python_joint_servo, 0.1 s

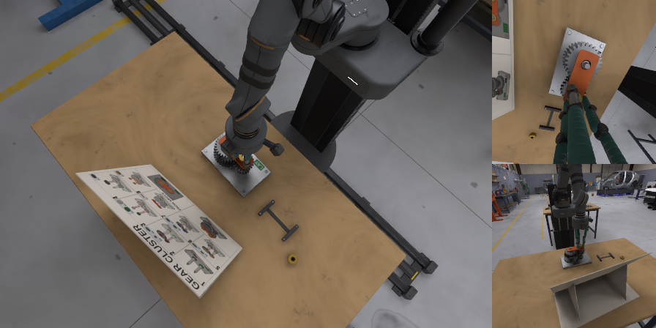R joints 13 -26 33 128 -6 23 36, 500 35 143, 0 0 -100, -47 -88 0, 30. Torso joints 886. Base. Camera 721 246 953, -24 -22 -94, -74 67 3
arm.servo_j([0.221, -0.461, 0.570, 2.230, -0.104, 0.398, 0.631])
arm.gripper.move(0.030)
torso.move(0.886)
base.move(0.000, 0.000, 0.000)

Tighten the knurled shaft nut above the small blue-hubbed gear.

arm.servo_j([0.160, -0.369, 0.564, 2.247, -0.097, 0.385, 1.070])
arm.gripper.move(0.023)
